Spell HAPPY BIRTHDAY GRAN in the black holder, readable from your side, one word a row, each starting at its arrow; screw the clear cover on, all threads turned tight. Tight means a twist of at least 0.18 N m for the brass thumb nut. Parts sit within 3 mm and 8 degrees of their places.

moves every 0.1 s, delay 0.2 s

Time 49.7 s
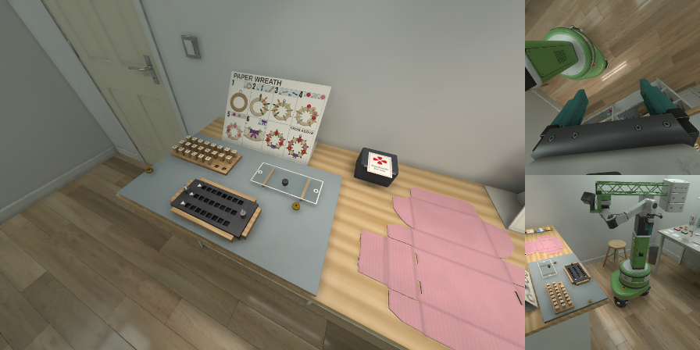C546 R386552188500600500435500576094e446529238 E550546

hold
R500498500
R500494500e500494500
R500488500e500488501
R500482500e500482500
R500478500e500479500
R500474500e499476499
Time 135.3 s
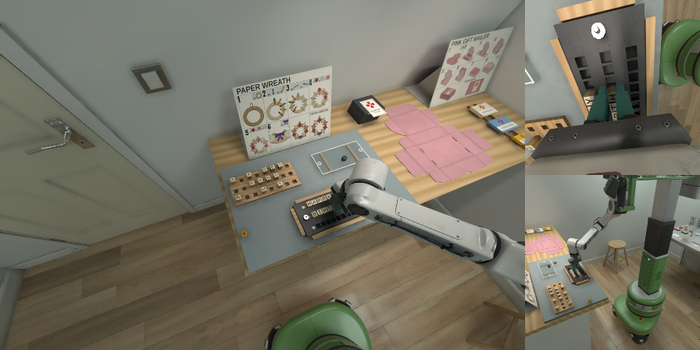C561 R565653306500600500535500406017e626580247 E480561

hold
R500495500
R500487500
R492480505
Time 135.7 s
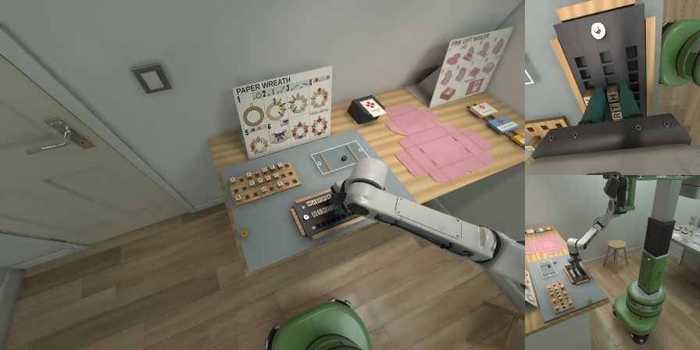C561 R565653306500600500535500406028e626580247 E480561

R478476514
R463480523e479510535
R455488528
R452496529
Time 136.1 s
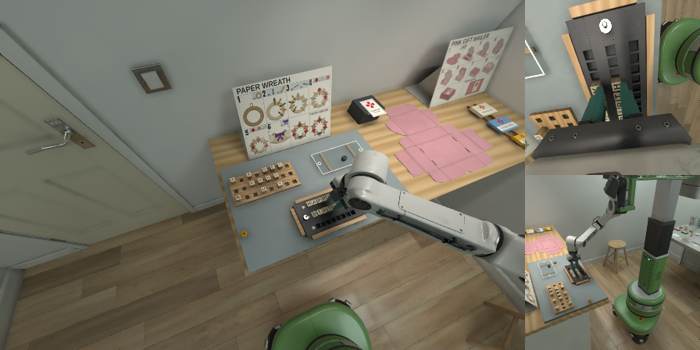C561 R559645309500600500535500406028e622580256 E480561

R451499530
R451500530
R451500531
R451500531
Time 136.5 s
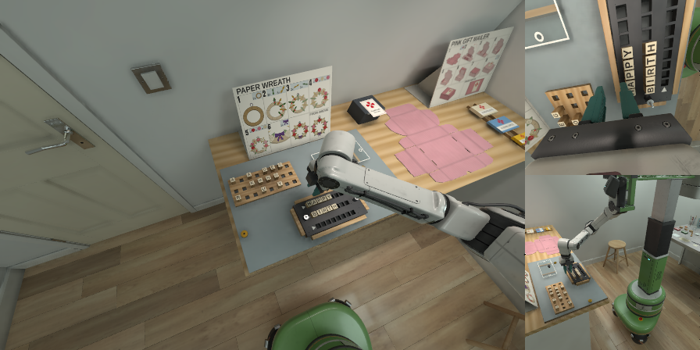C561 R540643321500600499535499406028e606585274 E480561

R451500531
R451500530
R452502530
R458508527
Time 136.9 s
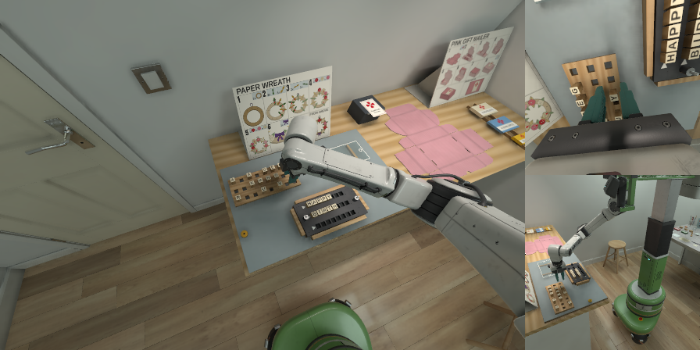C561 R519643334501600499535499406028e588584289 E480561

R467516522
R479520514
R491521507
R499517503
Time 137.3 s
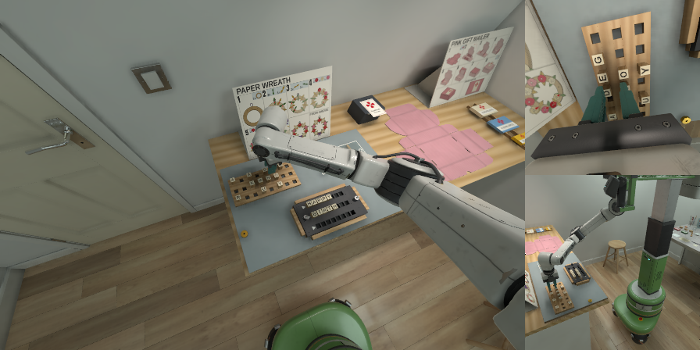C561 R503648344501600499535499406028e572582297 E480561

R501510501
R501504500
R501501500
hold
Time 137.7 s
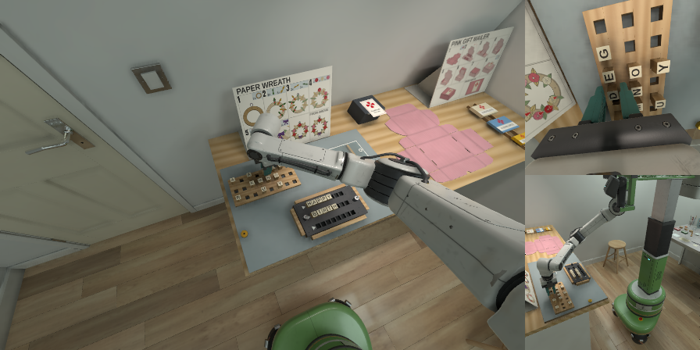C561 R502654345500600500535499406028e571584296 E480561

hold
R500500500
R500500500500500500482
hold
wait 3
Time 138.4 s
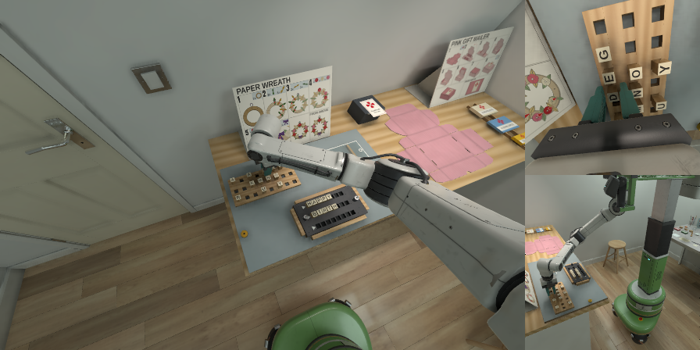C561 R502654345500600500535500406026e571584296 E480561

hold
R500498500
R500491500
R501482500e507493505
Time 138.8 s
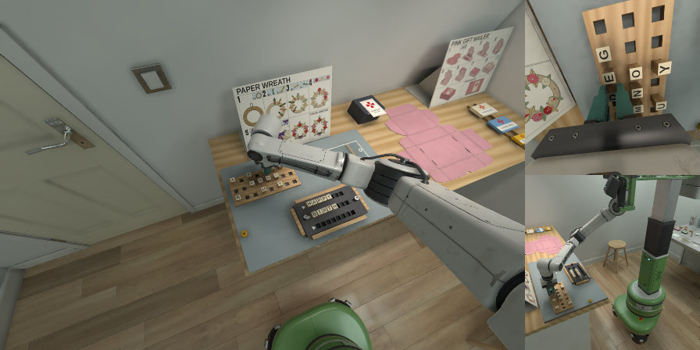C561 R502654345500600500535500406017e571584296 E480561

R505467497e513490506
R511458493500500500500e520489503
R526463486
R540477478
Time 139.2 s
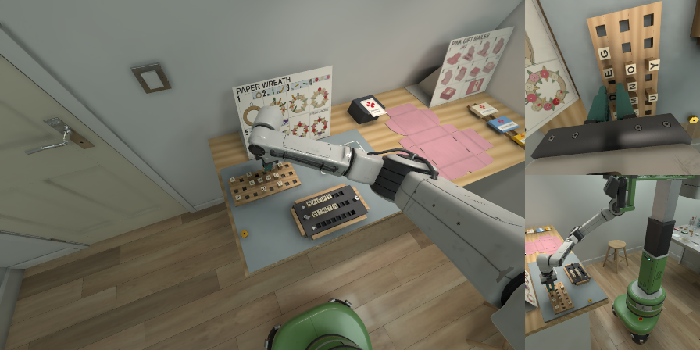C561 R504642343500600500535500406017e576580297 E480561

R548490473
R550497472
R551500471
R551501471e543502463
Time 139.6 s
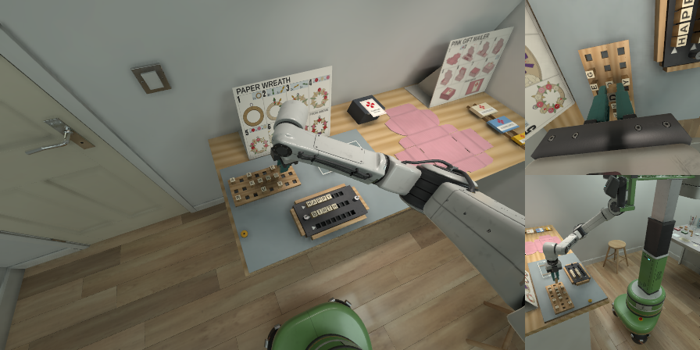C561 R522636334500600501535501406017e594583287 E480561

R551501471
R551501471
R551501471
R552501472
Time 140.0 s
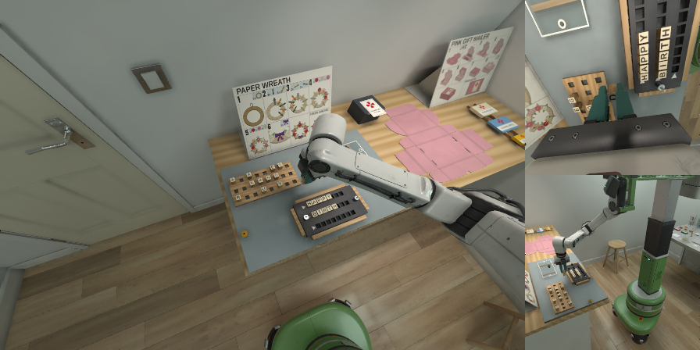C561 R543636322500600501535501406017e611583271 E480561

R551503472
R548506473
R537515478
R525523486
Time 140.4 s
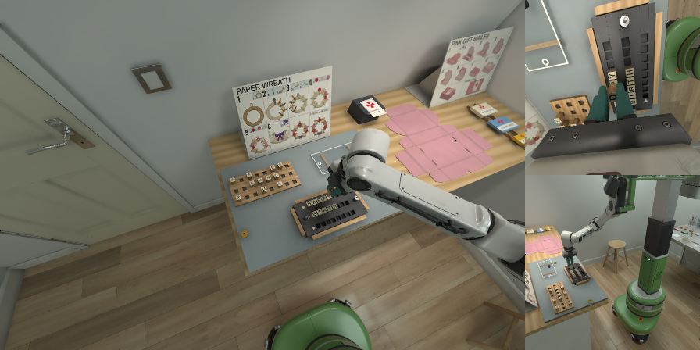C561 R563637311500600501535501406017e625579251 E480561

R512524494
R504520498
R500514500
R500508500
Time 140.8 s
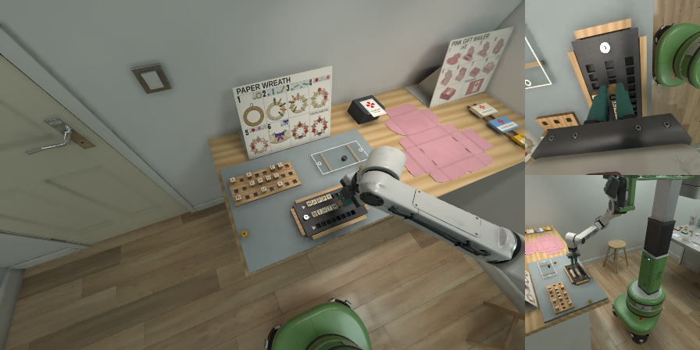C561 R570646307500600500535500406017e627579244 E480561

R499503500
hold
R500500500
hold
